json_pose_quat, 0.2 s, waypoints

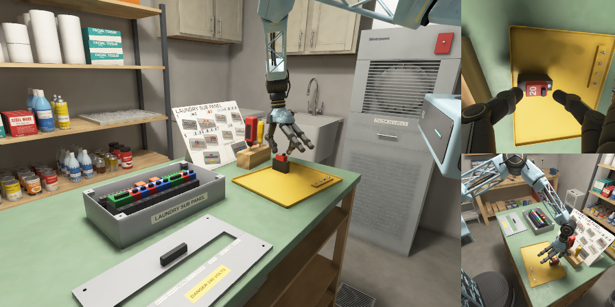R 596 -406 104, -17 4 -98, -93 33 18, 50, tips 0 -38 176, 30 125 157, 0 36 178, -30 124 157. Camera 252 626 424, 47 -82 -31, -86 -50 1
{"arm": {"position": [0.596, -0.406, 0.104], "rotation": [0.058, 0.576, -0.812, -0.067], "gripper": 0.050, "thumb": [0.000, -0.038, 0.176], "index": [0.030, 0.125, 0.157], "middle": [0.000, 0.036, 0.178], "ring": [-0.030, 0.124, 0.157]}}

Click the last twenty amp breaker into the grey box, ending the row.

{"arm": {"position": [0.596, -0.406, 0.087], "rotation": [0.057, 0.576, -0.812, -0.067], "middle": [0.000, 0.035, 0.177], "ring": [-0.030, 0.125, 0.157]}}
